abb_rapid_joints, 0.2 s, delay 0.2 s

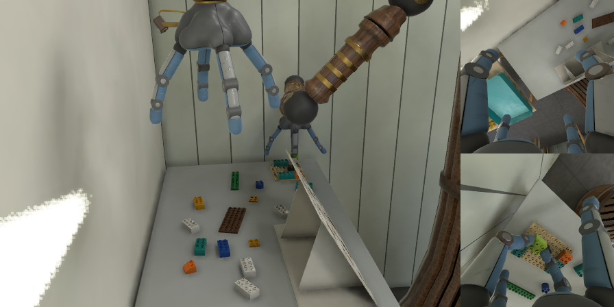R joints 8 45 102 103 136 91 -5, 234 -710 71, 0 1 -100, 35 94 1, 25, tips 0 -22 178, 123 0 175, -1 22 179, -116 0 177. L joints 32 98 -83 82 97 -98 141, 773 151 551, 0 0 -100, 0 -100 0, 195, tips 0 110 179, 110 0 179, 0 -110 179, -110 0 179. Torso joints 485. Camera 964 912 769, -25 -90 -37, -96 28 -5
T_ROB_R: MoveAbsJ [8.2,45.1,102.0,102.7,136.2,91.1,-5.1], vmax, fine, tool0;
T_ROB_R: g_MoveTo 25.1;
T_ROB_R: Set_thumb [0.0,-22.3,178.3];
T_ROB_R: Set_index [122.7,0.0,174.9];
T_ROB_R: Set_middle [-0.9,22.4,178.5];
T_ROB_R: Set_ring [-115.7,0.0,176.9];
T_ROB_L: MoveAbsJ [32.2,98.2,-82.7,81.7,97.1,-98.2,140.6], vmax, fine, tool0;
T_ROB_L: g_MoveTo 195.4;
T_ROB_L: Set_thumb [0.0,109.7,178.8];
T_ROB_L: Set_index [109.8,0.0,178.8];
T_ROB_L: Set_middle [0.0,-109.7,178.9];
T_ROB_L: Set_ring [-109.8,0.0,178.8];
Set_torso [484.9];

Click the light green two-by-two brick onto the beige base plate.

T_ROB_R: MoveAbsJ [10.7,43.2,100.9,100.0,138.2,90.2,-9.4], vmax, fine, tool0;
T_ROB_R: g_MoveTo 10.1;
T_ROB_R: Set_thumb [0.0,-2.7,166.7];
T_ROB_R: Set_index [129.1,0.0,170.1];
T_ROB_R: Set_middle [-0.1,-6.7,159.9];
T_ROB_R: Set_ring [-116.4,0.0,176.1];
T_ROB_L: MoveAbsJ [32.1,98.2,-82.7,81.6,97.1,-98.3,140.5], vmax, fine, tool0;
